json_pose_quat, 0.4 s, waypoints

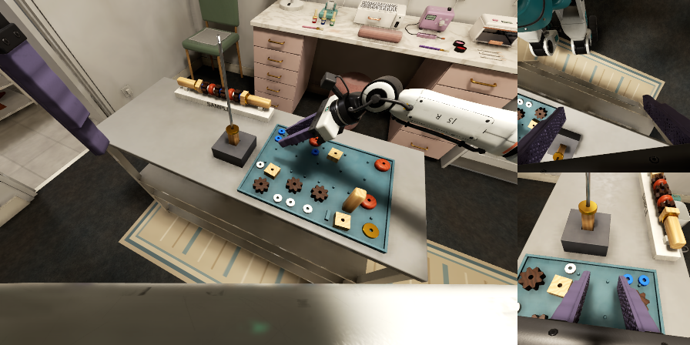R 561 -84 842, 30 60 -74, 90 -44 0, 46. L 300 270 1084, 0 0 -100, -11 99 0, 128. Camera 142 0 1258, 57 0 -82, 0 -100 0
{"right": {"position": [0.561, -0.084, 0.842], "rotation": [0.190, -0.792, -0.493, -0.306], "gripper": 0.046}, "left": {"position": [0.300, 0.270, 1.084], "rotation": [0.001, -0.053, 0.999, 0.000], "gripper": 0.128}}

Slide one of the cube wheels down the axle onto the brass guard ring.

{"right": {"position": [0.556, -0.244, 0.803], "rotation": [0.166, -0.827, -0.431, -0.320]}}
